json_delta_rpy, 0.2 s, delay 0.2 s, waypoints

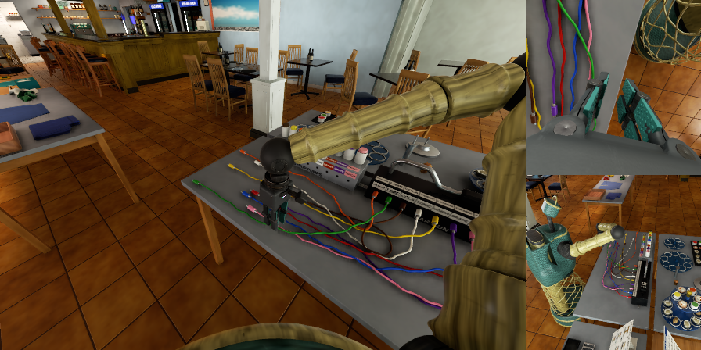R 498 -141 948, 0 -1 -100, -55 84 -1, 26. Base. Camera 135 -19 1425, 76 -18 -62, -22 -97 0

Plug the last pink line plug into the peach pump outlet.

{"arm": {"position": {"x": -0.3, "y": -1.5, "z": 0.8}, "rotation": {"roll": 0.3, "pitch": 0.2, "yaw": -0.6}}, "base": {"forward": 1.2, "left": 0.0, "turn_left": 1.9}}
